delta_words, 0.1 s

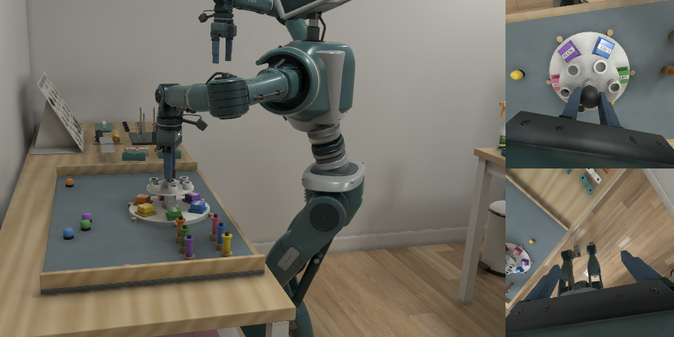R -99 168 1989, 0 100 0, 31 0 95, 110. L -207 433 1475, 0 100 -1, -6 -1 -100, 30. Base. Camera 557, 1 27 96, 100 -4 0

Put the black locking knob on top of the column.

L down 4 close 9 B500500500
